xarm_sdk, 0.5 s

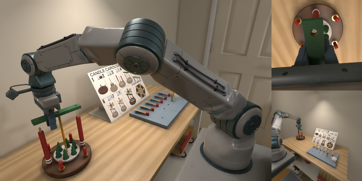R 602 297 190, 0 1 -100, 98 -20 0, 23. Base. Camera 58 556 544, 51 -76 -40, -83 -56 -1
arm.set_servo_cartesian([602.1, 297.3, 189.6, -179.9, -0.8, 78.7])
arm.set_gripper_position(181)
base.move(0.0, 0.0, 0.0)

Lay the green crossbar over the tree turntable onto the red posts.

arm.set_servo_cartesian([602.0, 296.7, 160.5, -180.0, -0.8, 78.8])
arm.set_gripper_position(4)
base.move(-0.1, 0.0, 0.0)
